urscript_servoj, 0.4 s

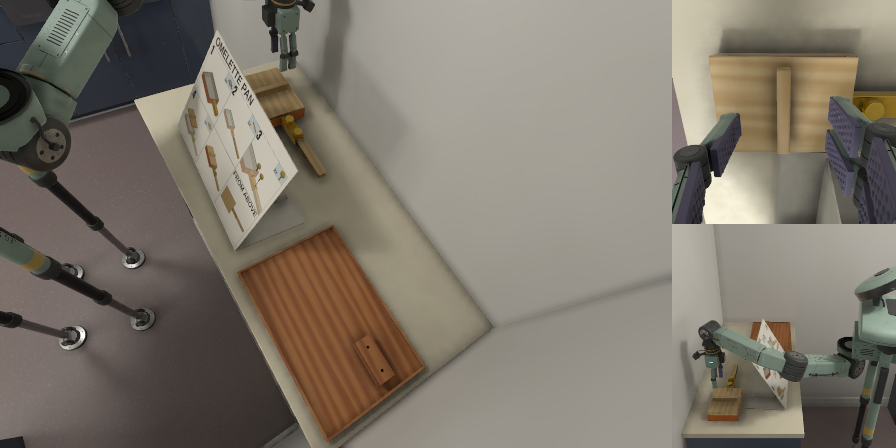R joints -56 111 87 67 71 101 -26, 792 209 162, 0 -1 -100, 22 -98 1, 64. Torso joints 602. Base. Camera 563 -584 824, 28 36 -89, 93 -32 17
servoj([-0.9804, 1.9328, 1.5128, 1.1715, 1.2459, 1.7574, -0.4553])
rq_move(120)
set_torso([0.602])
set_base([0.000, 0.000, 0.0000])

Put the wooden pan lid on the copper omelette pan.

servoj([-0.9725, 1.9446, 1.5087, 1.1520, 1.2404, 1.7735, -0.4474])
rq_move(107)
set_base([0.000, 0.000, -0.0001])
